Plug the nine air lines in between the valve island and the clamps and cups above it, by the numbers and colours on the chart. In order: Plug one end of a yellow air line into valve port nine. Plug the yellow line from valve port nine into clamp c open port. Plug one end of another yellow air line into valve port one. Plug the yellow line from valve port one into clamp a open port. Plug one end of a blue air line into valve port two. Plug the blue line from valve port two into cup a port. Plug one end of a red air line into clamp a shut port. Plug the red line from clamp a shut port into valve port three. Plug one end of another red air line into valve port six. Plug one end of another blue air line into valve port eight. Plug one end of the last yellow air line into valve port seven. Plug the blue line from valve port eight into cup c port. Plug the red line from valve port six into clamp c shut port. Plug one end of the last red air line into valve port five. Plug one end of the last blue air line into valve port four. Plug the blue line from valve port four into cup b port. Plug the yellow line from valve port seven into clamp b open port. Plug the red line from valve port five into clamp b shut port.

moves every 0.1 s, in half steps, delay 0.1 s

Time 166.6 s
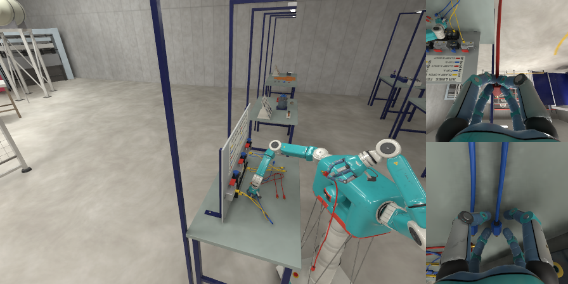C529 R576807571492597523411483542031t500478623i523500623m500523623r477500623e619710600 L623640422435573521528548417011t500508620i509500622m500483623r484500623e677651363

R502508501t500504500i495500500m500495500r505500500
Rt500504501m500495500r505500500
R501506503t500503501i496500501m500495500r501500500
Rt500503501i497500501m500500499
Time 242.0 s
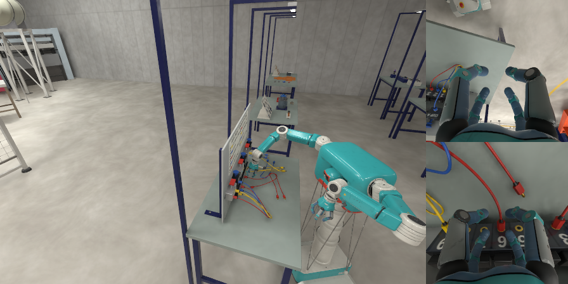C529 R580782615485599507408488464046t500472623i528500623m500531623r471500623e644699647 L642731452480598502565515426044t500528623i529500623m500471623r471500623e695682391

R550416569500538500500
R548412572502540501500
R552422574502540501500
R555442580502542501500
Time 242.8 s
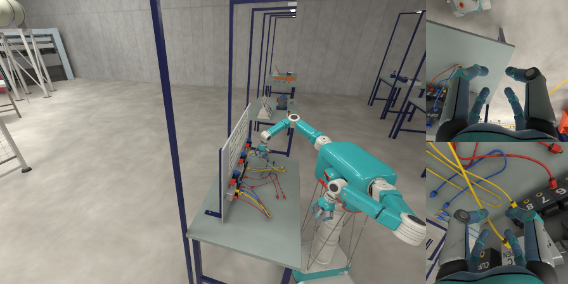C529 R602757647489598517403486520043t500471623i528500623m500528623r471500623e672683667 L642731452480598502565515426044t500528623i529500623m500471623r471500623e695682391

R566516599502540501500
R561532592502540501500
R554550584502540501500
R546572573502540501500
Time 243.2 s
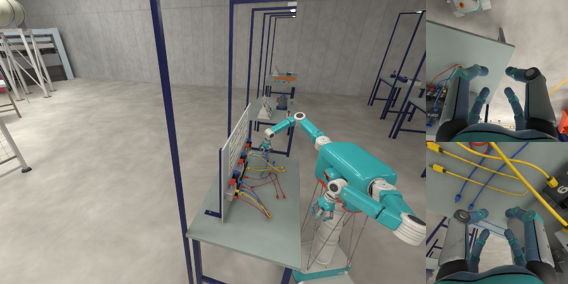C529 R616761668494598521413485547043t500471623i528500623m500528623r471500623e685682672 L643731452480598502565515426044t500528623i529500623m500471623r471500623e695682391

R543588565503540499500
R540594561503540499500
R539594560502540501500
R538590558502538501500e468532497
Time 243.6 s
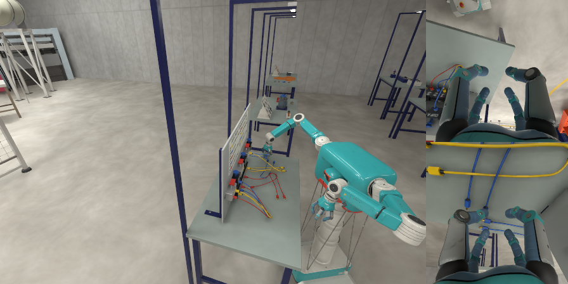C529 R626779683501597523431484571043t500471623i528500623m500528623r471500623e685685672 L642731452480598502565515426044t500528623i529500623m500471623r471500623e695682391

R535582554502534501500e467530494
R525560540502526501500e473528495
R518538525500518500500
R510516512
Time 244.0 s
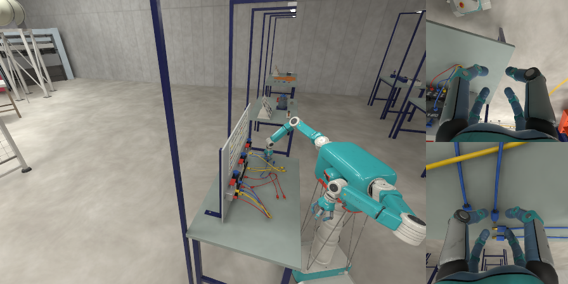C529 R633797694507597523451483586043t500471623i528500623m500528623r471500623e679692672 L642731452480598502565515426044t500528623i529500623m500471623r471500623e695682391

R504504505500502500500
hold
hold
R500508500t500501500i499500500m500499500r501500500
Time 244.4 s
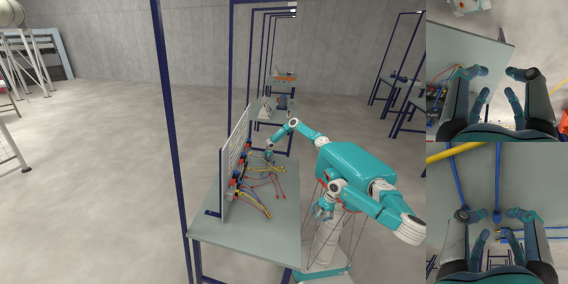C529 R635799696508597523455483588043t500471623i528500623m500528623r471500623e678693672 L642731452480598502565515426044t500528623i529500623m500471623r471500623e695682391

R501520498t500506498i492500497m500491497r508500497
R501530498t500503500i498500500m500498500r503500500
R502530501t500507498i490500497m500490497r510500497
R502526501t500499501i502500501m500502501r498500501
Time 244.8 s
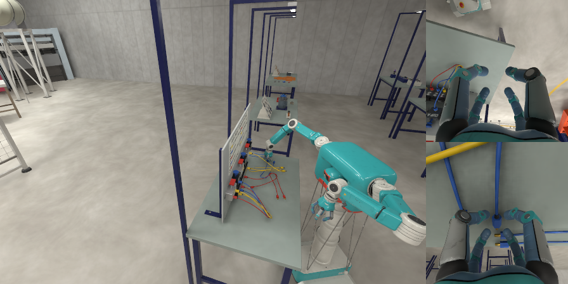C529 R635804695508597523455483588035t500475623i524500622m500524622r476500622e675697671 L642731452480598502565515426044t500528623i529500623m500471623r471500623e695682391

R501518498r498500501
R502508501
Rt500496502
Rt500495502i503500501
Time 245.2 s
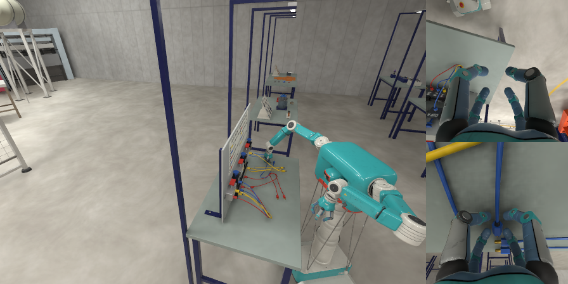C529 R635807695508597523455483588034t500478622i523500622m500525623r475500623e674699671 L643731452480598502565515426044t500528623i529500623m500471623r471500623e695682391

Ri504500501
Rt500500502i499500501m500496500r504500500
R501502498t500502501i497500501r505500500
R499498497500498500500m500496500
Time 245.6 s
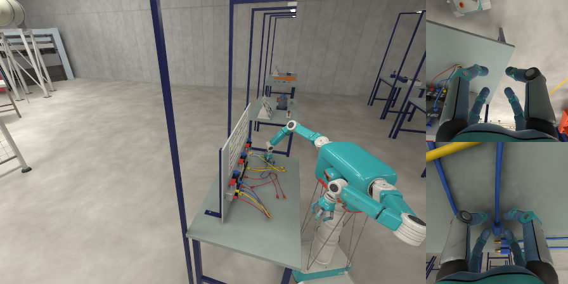C529 R635807695508597523455483588034t500477622i524500622m500525623r475500623e674698671 L643731452480598502565515426044t500528623i529500623m500471623r471500623e695682391

R498502499t500504500i496500500m500495500r505500500
R500506500i495500500r505500500
R502506501t500503501m500495500r505500500
R502506501t500503501i496500501m500498500r501500500
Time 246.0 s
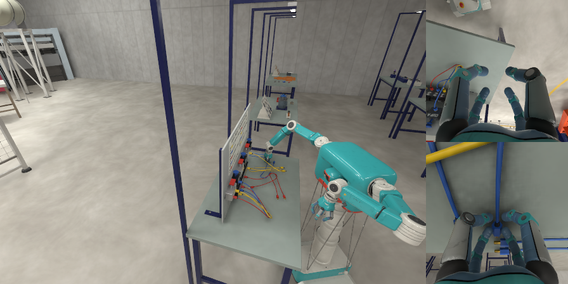C529 R634807695507597523454483587023t500483622i518500623m500520623r481500623e674699671 L643731452480598502565515426044t500528623i529500623m500471623r471500623e695682391

Rt500503501i496500501m500501500
Rt500503501i496500501m500501500
Rt500503501i496500501
Rt500504501i495500500
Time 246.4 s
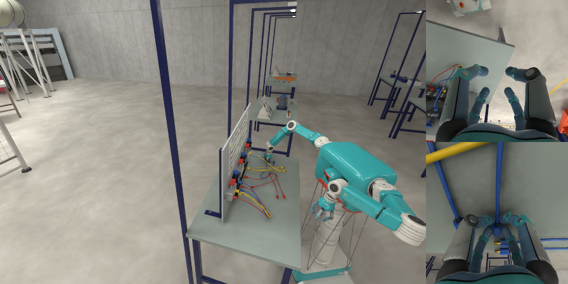C529 R634807695507597523454483587019t500487623i514500623m500520623r481500624e674699671 L643731452480598502565515426044t500528623i529500623m500471623r471500623e695682391

Rt500504501i495500500
Rt500505500i494500500
Rt500500499i494500500
Rt500500499i493500499
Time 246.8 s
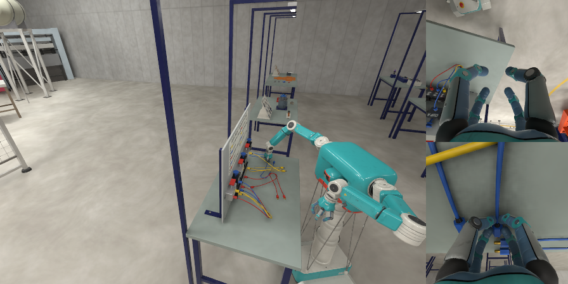C529 R634807695507597523454483587017t500490624i511500624m500520624r481500624e674699671 L643731452480598502565515426044t500528623i529500623m500471623r471500623e695682391

R503504504t500508496i489500494m500490496r510500496
R504498502501500498500t500521488i473500480m500473485r527500484
R504488502t500530477i462500462m500462470r539500469
R502472501
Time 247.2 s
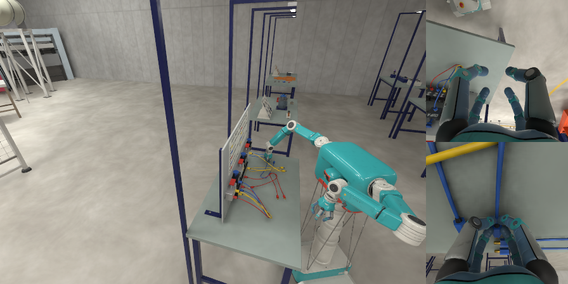C529 R634807695508597523454483587014t500490624i509500624m500517623r482500623e674698671 L642731452480598502565515426044t500528623i529500623m500471623r471500623e695682391

R502456501t500526481i466500469m500468476r534500475
R502454501t500524483i469500473m500471479r531500478
R500468500
hold
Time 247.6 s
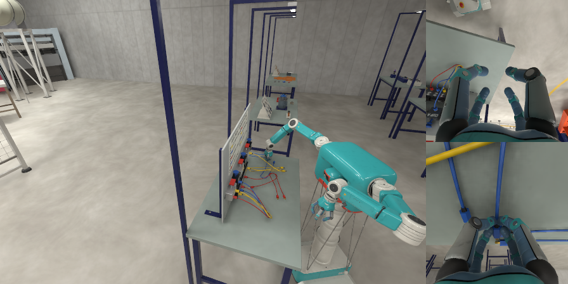C529 R634800695508597523454483587012t500491623i508500623m500517622r483500623e678694672 L642731452480598502565515426044t500528623i529500623m500471623r471500623e695682391

hold
hold
R506488488500494500500
R515476472500484500500
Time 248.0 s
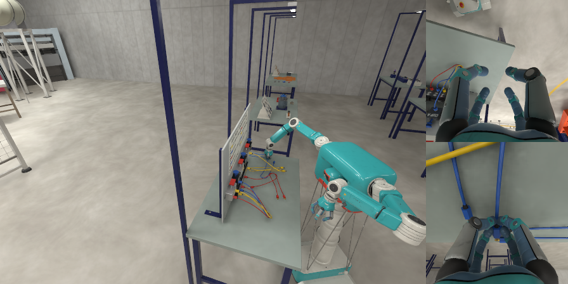C529 R634798695508597523454483587012t500491623i508500623m500517622r483500623e678693672 L642731452480598502565515426044t500528623i529500623m500471623r471500623e695682391

R523458447499472502500
R531444426499464502500
R531434413500456500500
R523434408498452499500t500527480i466500468m500467475r534500473
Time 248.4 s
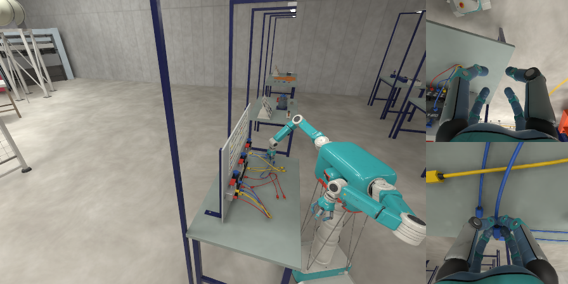C529 R639791684503597524439483577012t500491623i508500623m500517622r483500623e687686673 L642731452480598502565515426044t500528623i529500623m500471623r471500623e695682391

R498440407498448499500t500529477i463500463m500464471r537500469
R472448409498444499500t500531474i461500458m500462466r540500464
R447454410496442498500t500529477i463500463m500464470r538500469
R434458410496440498500t500524483i469500473m500470479r532500477
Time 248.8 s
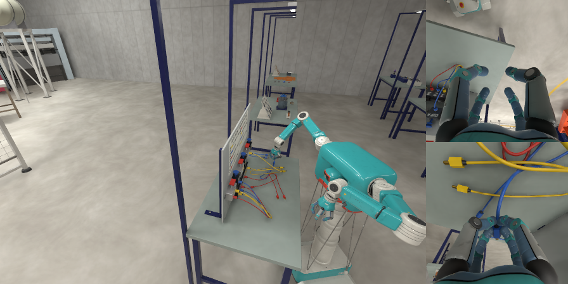C529 R638778665494597522414483548012t500491623i507500623m500516622r483500623e694681673 L643731452480598502565515426044t500528623i529500623m500471623r471500623e695682391

R428460409498440499500i469500474m500471479r531500478
R428462413498440499500
R425478423498440499500e431510480
R425502436499442497500
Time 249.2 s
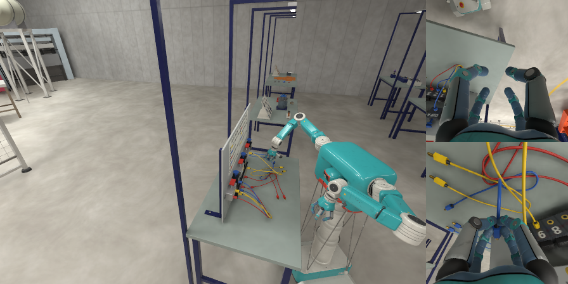C529 R623770646486598516401485506012t500491623i507500623m500516622r483500623e684683672 L642731452480598502565515426044t500528623i529500623m500471623r471500623e695682391

R424536452499446497500
R426566469498454499500
R427580476498466499500t500526482i468500472m500469478r533500476
R430580478500480500500t500528478i465500467m500466473r536500471
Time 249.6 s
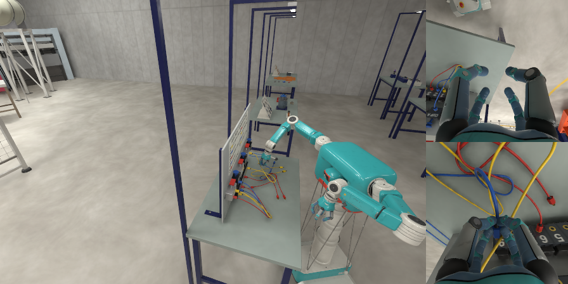C529 R606777635483598508406487467012t500491623i507500623m500516622r483500623e667688666 L642731452480598502565515426044t500528623i529500623m500471623r471500623e695682391

R436566485500492500500t500530475i463500462m500463469r539500467
R445548494t500531473i462500459m500462466r540500464
R461526502t500530476i464500464m500464470r538500468
R477510506t500525483i470500474m500470479r532500477
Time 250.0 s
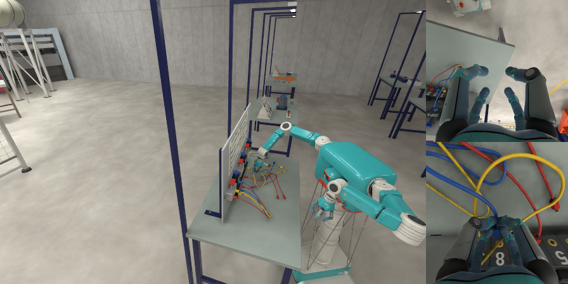C529 R591792632483598507410487459012t500491623i506500623m500516622r483500623e653700657 L642731452480598502565515426044t500528623i529500623m500471623r471500623e695682391

R489500503t500524483m500471479r531500478
Rt500527480i467500470m500468475r535500474
Rt500529477i464500465m500465471r538500469
R500500500t500532473i462500459m500462466r540500464
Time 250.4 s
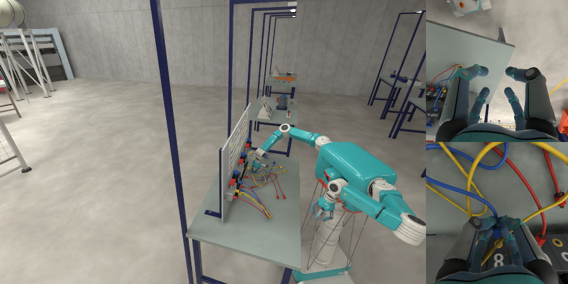C529 R589793632483598507410487459012t500491623i507500623m500516622r483500623e652701656 L642731452480598502565515426044t500528623i529500623m500471623r471500623e695682391

Ri462500460
Rt500531474
R496498500
R490498502500502500500
R483498502
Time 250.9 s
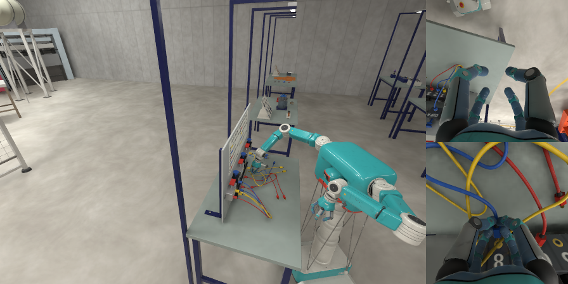C529 R588793632483598507410487459012t500491623i506500623m500516622r483500623e652701656 L642731452480598502565515426044t500528623i529500623m500471623r471500623e695682391

R478498504500504500500
R478498504
R481498506
R486498506
